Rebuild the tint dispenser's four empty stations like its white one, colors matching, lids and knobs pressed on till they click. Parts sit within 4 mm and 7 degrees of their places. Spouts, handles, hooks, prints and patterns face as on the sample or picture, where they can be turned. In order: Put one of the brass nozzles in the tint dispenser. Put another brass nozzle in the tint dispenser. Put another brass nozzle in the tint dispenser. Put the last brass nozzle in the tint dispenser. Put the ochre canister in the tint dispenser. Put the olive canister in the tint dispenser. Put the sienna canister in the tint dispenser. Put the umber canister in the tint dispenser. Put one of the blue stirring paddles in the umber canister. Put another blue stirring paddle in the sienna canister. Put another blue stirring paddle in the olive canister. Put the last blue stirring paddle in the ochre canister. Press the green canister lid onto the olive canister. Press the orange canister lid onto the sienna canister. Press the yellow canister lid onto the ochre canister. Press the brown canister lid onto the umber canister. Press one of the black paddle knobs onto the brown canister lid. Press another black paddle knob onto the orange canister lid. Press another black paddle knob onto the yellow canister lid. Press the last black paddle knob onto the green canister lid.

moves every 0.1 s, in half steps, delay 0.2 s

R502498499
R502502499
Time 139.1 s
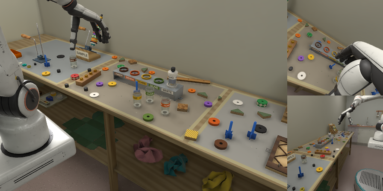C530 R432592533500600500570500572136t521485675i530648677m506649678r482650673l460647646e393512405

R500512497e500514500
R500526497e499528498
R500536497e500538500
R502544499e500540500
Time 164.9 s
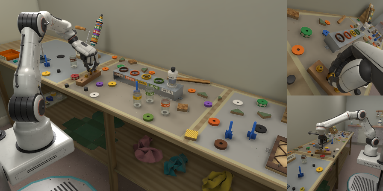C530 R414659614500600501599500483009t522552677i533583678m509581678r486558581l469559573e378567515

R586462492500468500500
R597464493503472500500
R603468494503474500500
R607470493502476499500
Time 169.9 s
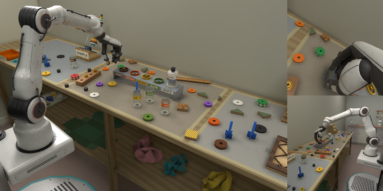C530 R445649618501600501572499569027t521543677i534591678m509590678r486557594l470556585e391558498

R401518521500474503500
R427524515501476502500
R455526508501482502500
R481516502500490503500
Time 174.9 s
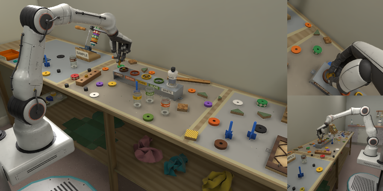C530 R464641607500600500550500587008t521551676i534580678m509581678r486561580l469560572e396557491

R576530470500498500500
R542538482
R514530491
R500514497
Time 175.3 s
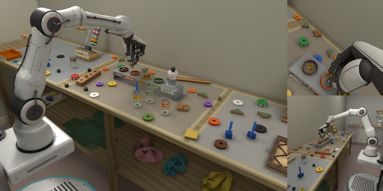C530 R484644599500600500548500588008t521551676i534580678m509581678r486561580l469560572e404560493

hold
Rt501508498i499497499m500495498
hold
hold
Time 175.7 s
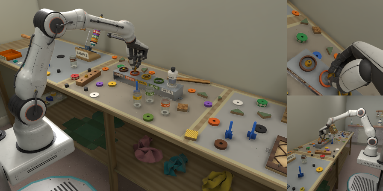C530 R486648599500600500548500588008t521551676i534580678m509581678r486561580l469560572e406561493

hold
hold
hold
R497510500
R498520501
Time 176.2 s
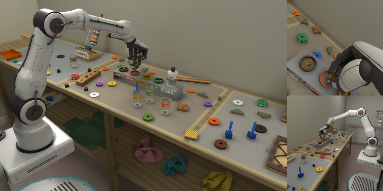C530 R486648599500600500548500588009t522551677i534580678m509581678r486561580l469560572e406560493

R500524500
R500522497
R497520497
R499516498
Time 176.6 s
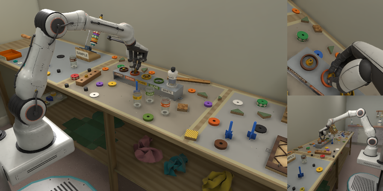C530 R486653599500600500548500588009t522551677i534580678m509581678r486561580l469560572e406561494

hold
hold
hold
hold
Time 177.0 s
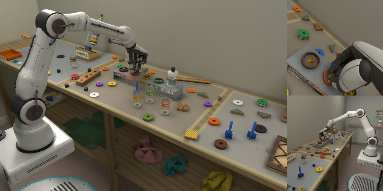C530 R485656599500600500548500588009t522551677i534581678m509581678r486561580l469560572e407562495

Rt501507498i499498499m500496498
Rt500502500i500499500m500499500
Rt500499500i500501500m500501500
Rt500498500i500501500m500501500
Rt500498500i500502500m500503500r500500501l500500501
